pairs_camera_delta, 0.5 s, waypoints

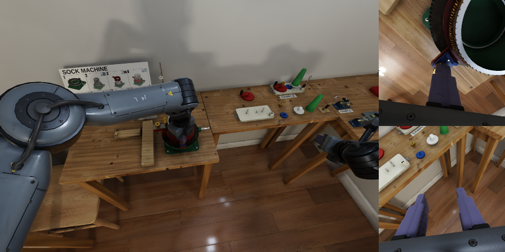R 486 55 568, 35 -12 93, 88 37 -29, 45. L -29 56 679, 0 60 80, 71 -56 42, 0. Base. Camera 715, 0 -60 -80

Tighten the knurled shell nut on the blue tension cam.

R: position x=+0 y=+1 z=+0 rotation rx=-0.1 ry=+0.0 rz=+0.0 | L: position x=-1 y=+4 z=+2 rotation rx=-0.4 ry=+38.6 rz=+51.1 | base forward=+0 left=+1 turn_left=+0.0
